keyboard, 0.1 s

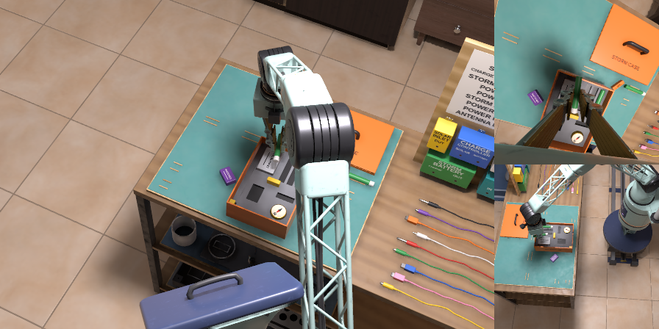R 154 1664 1154, 9 100 -3, 98 -9 -18, 15. Base. Camera 2612, 3 84 54, 100 -4 0

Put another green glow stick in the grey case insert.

> d11 f1 s9 e3 x6
